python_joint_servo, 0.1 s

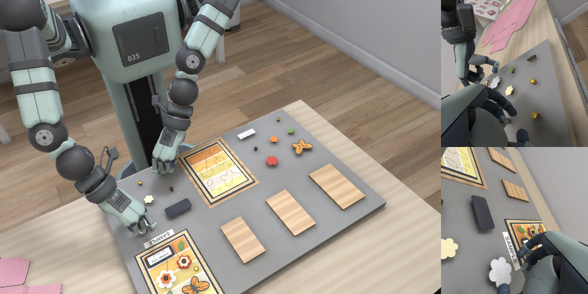R joints 136 7 -13 104 -28 -2 -34, 548 -222 841, -1 0 -100, 87 49 -1, 27, tips 13 12 90, 13 67 91, 5 36 62, -8 34 55. L joints 127 1 49 108 17 4 -37, 436 -99 848, -2 -2 -100, -56 83 0, 12, tips 14 -21 90, 15 -55 91, 5 -36 63, -9 -34 56. Torso joints 628. Base. Camera 1006 -243 1516, -61 32 -73, 51 86 -5
right.servo_j([2.365, 0.120, -0.226, 1.811, -0.492, -0.032, -0.595])
right.gripper.move(0.027)
right.move_thumb(0.013, 0.012, 0.090)
right.move_index(0.013, 0.067, 0.091)
right.move_middle(0.005, 0.036, 0.062)
right.move_ring(-0.008, 0.034, 0.055)
left.servo_j([2.218, 0.010, 0.851, 1.883, 0.291, 0.073, -0.645])
left.gripper.move(0.012)
left.move_thumb(0.014, -0.021, 0.090)
left.move_index(0.015, -0.055, 0.091)
left.move_middle(0.005, -0.036, 0.063)
left.move_ring(-0.009, -0.034, 0.056)
torso.move(0.628)
base.move(0.000, 0.000, 0.000)

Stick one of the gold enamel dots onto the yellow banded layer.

right.servo_j([2.367, 0.119, -0.225, 1.811, -0.491, -0.032, -0.593])
right.move_thumb(0.013, 0.011, 0.090)
right.move_index(0.013, 0.067, 0.092)
right.move_middle(0.005, 0.036, 0.063)
right.move_ring(-0.008, 0.034, 0.056)
left.servo_j([2.209, -0.024, 0.866, 1.847, 0.285, 0.040, -0.695])
left.gripper.move(0.009)
left.move_thumb(0.015, -0.023, 0.091)
left.move_index(0.015, -0.054, 0.091)
left.move_middle(0.005, -0.037, 0.063)
